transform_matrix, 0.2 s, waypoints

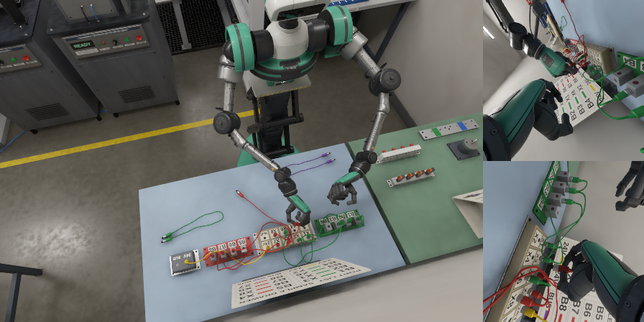R 682 -138 958, 72 -43 -54, 52 86 0, 2, tips 15 34 107, 19 57 108, 6 45 62, -10 43 56, -22 42 51. L 669 47 1041, 95 -26 -17, 27 96 1, 15, tips 17 -26 106, 17 -68 108, 6 -43 74, -10 -40 66, -21 -39 59. Base. Camera 890 -386 2021, -46 9 -88, 24 97 -3
right matrix: -0.464 0.518 0.719 0.682 0.282 0.855 -0.435 -0.138 -0.840 0.001 -0.543 0.958; gripper: 0.002; thumb: 0.015 0.034 0.107; index: 0.019 0.057 0.108; middle: 0.006 0.045 0.062; ring: -0.010 0.043 0.056; little: -0.022 0.042 0.051
left matrix: -0.166 0.268 0.949 0.669 0.057 0.963 -0.262 0.047 -0.985 0.010 -0.175 1.041; gripper: 0.015; thumb: 0.017 -0.026 0.106; index: 0.017 -0.068 0.108; middle: 0.006 -0.043 0.074; ring: -0.010 -0.040 0.066; little: -0.021 -0.039 0.059
base: 0.000 0.000 0.000

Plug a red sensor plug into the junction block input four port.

right matrix: -0.410 0.510 0.756 0.691 0.249 0.860 -0.445 -0.137 -0.878 0.006 -0.479 0.931; gripper: 0.000; thumb: 0.018 0.047 0.099; index: 0.021 0.044 0.101; middle: 0.006 0.045 0.063; little: -0.021 0.041 0.052
left matrix: -0.167 0.266 0.949 0.669 0.056 0.964 -0.261 0.047 -0.984 0.010 -0.176 1.041; thumb: 0.017 -0.025 0.106; ring: -0.010 -0.041 0.065
